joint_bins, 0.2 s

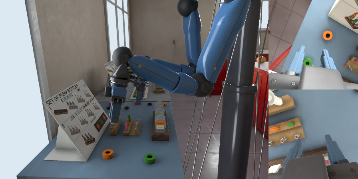R joints -5 -15 124 -5 -98 25, 377 -210 132, 19 -7 -98, -36 -93 -1, 56. L joints 0 15 104 0 -107 0, 553 216 210, 21 0 -98, 0 -100 0, 40. Torso joints 831. Base. Camera 584 927 499, -15 -95 -26, -98 17 -5

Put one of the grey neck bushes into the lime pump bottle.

158 144 107 133 136 106 153 128 128 128 128 128 128 109 128 128 128 128
